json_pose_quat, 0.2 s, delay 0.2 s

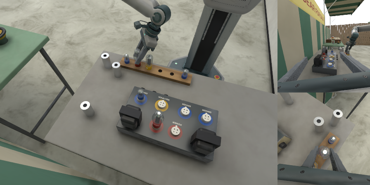R 509 -327 74, 24 -35 -91, -81 -58 1, 45. L 660 339 254, 32 -94 -7, -94 -33 11, 128. Base. Camera 1045 -39 701, -47 -25 -85, -44 90 -2
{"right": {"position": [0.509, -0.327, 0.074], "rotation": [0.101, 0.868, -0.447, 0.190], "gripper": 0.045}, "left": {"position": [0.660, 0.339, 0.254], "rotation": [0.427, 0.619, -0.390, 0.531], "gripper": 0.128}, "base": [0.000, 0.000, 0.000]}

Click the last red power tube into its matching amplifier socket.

{"right": {"position": [0.510, -0.327, 0.129], "gripper": 0.035}, "left": {"position": [0.660, 0.340, 0.254]}}
